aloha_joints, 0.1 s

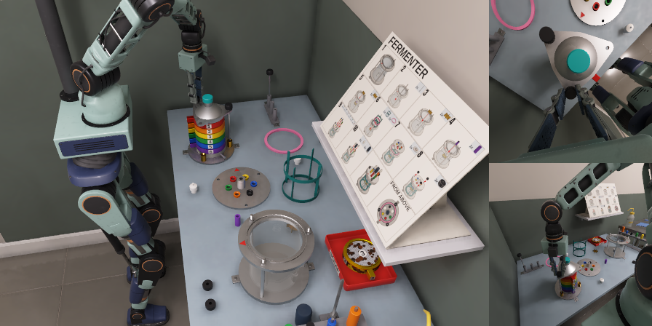R joints 46 41 84 135 -53 55 -71, 330 127 208, -1 0 -100, -59 -81 0, 25. Torso joints 431. Base. Camera 235 -1203 1065, 15 73 -67, 98 -20 0
[0.808, 0.718, 1.463, 2.349, -0.925, 0.956, -1.231, 0.18, 0.431, 0.000, 0.000, 0.000]

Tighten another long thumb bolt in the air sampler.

[0.769, 0.589, 1.376, 2.347, -0.804, 0.856, -0.814, 0.00, 0.430, 0.000, 0.000, 0.000]
